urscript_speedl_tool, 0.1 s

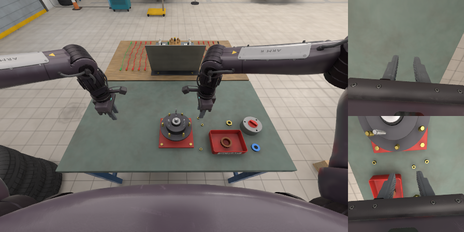R 133 500 371, 0 100 0, -2 0 100, 42. L -287 492 350, 0 100 0, 9 0 -100, 30. Base. Head 0 55. Camera 685, 0 82 57, 100 0 0

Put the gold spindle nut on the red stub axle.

speedl(in_tool([-0.238, 0.061, 0.101, 0.01, -0.03, 0.77]), a=5) # right
rq_move(158) # right
speedl(in_tool([0.000, 0.000, 0.000, 0.00, 0.00, 0.00]), a=5) # left
rq_move(185) # left
set_base([0.000, 0.000, 0.00])
set_head([0.00, 0.00])
